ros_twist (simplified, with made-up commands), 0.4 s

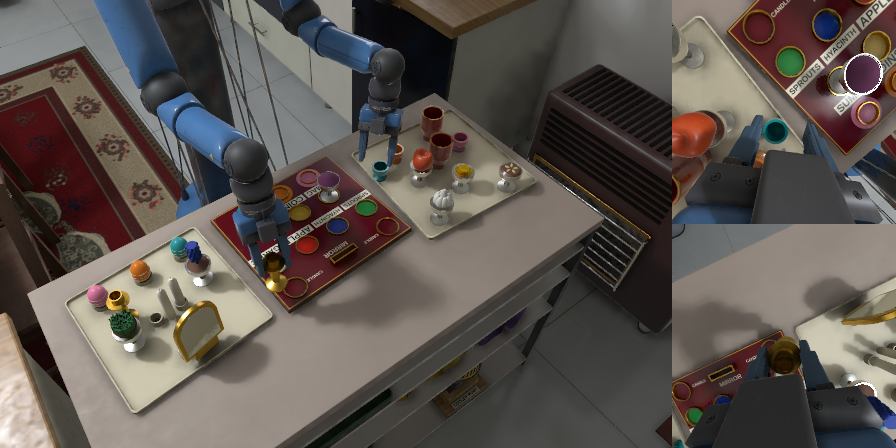R 638 -232 142, 34 -9 -94, -26 -97 1, 43. L 493 161 80, 19 -27 -94, -81 -58 1, 58. Base. Camera 1229 -520 1029, -51 38 -77, 62 78 -2

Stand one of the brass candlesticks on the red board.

right_twist: {linear: {x: 0.002, y: 0.090, z: -0.079}, angular: {x: 0.00, y: 0.00, z: 0.00}}
right_gripper: {position: 0.038}
left_twist: {linear: {x: 0.003, y: 0.031, z: -0.020}, angular: {x: -0.04, y: -0.03, z: -0.21}}
left_gripper: {position: 0.058}
cmd_vel: {linear: {x: 0.000, y: 0.000}, angular: {z: 0.000}}
